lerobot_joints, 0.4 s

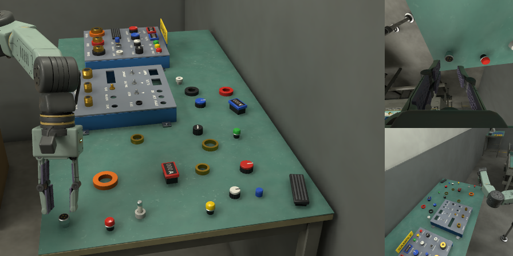R joints -29 93 84 117 72 74 31, 553 -298 64, -19 -34 -92, 88 -48 0, 36. Torso joints 618. Base. Camera 423 -1030 664, 43 74 -52, 87 -50 1
{"j1.pos": -29.2, "j2.pos": 93.4, "j3.pos": 83.7, "j4.pos": 117.4, "j5.pos": 72.1, "j6.pos": 74.0, "j7.pos": 31.2, "grip.pos": 30, "t1.pos": 617.9, "forward.pos": 0.0, "left.pos": 0.0, "turn_left.pos": 0.0}

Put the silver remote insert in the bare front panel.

{"j1.pos": -20.7, "j2.pos": 102.2, "j3.pos": 87.6, "j4.pos": 116.1, "j5.pos": 75.1, "j6.pos": 80.1, "j7.pos": 23.6, "grip.pos": 30, "t1.pos": 617.9, "forward.pos": 0.0, "left.pos": 0.0, "turn_left.pos": 0.0}
